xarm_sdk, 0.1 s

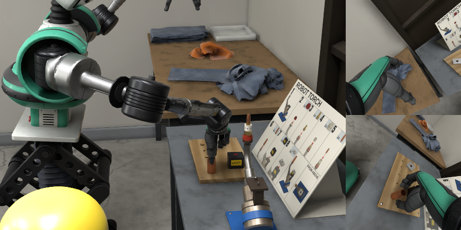R 473 -78 75, -1 0 -100, 17 98 0, 39, tips 15 20 124, 24 74 125, 6 74 125, -10 41 66, -22 40 59. L 433 401 463, 0 0 -100, -100 0 0, 96, tips 15 12 123, 21 -106 124, 4 -106 125, -13 -107 122, -28 -104 102. Base. Camera 243 -1446 777, 7 92 -38, 100 -9 -2
right.set_servo_cartesian([472.7, -77.9, 75.1, -179.8, -0.4, 170.0])
right.set_gripper_position(347)
right.move_thumb(15.1, 19.8, 124.3)
right.move_index(23.5, 73.8, 125.2)
right.move_middle(6.4, 74.2, 125.1)
right.move_ring(-10.2, 40.5, 65.9)
right.move_little(-21.7, 39.6, 59.3)
left.set_servo_cartesian([433.4, 400.8, 463.0, -179.9, -0.2, -90.0])
left.set_gripper_position(850)
left.move_thumb(15.0, 12.0, 123.1)
left.move_index(21.1, -105.7, 124.2)
left.move_middle(4.0, -106.2, 125.3)
left.move_ring(-12.5, -106.9, 121.5)
left.move_little(-28.1, -104.4, 102.2)
base.move(0.0, 0.0, 0.0)

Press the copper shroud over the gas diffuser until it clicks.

right.set_servo_cartesian([471.9, -77.6, 61.7, -179.8, -0.3, 170.0])
right.set_gripper_position(349)
right.move_thumb(15.2, 19.3, 124.3)
right.move_index(23.7, 74.4, 125.5)
right.move_middle(6.5, 75.1, 125.3)
right.move_ring(-10.2, 40.6, 65.3)
right.move_little(-21.4, 39.5, 58.6)
left.set_servo_cartesian([433.3, 400.7, 463.1, -179.9, -0.2, -90.0])
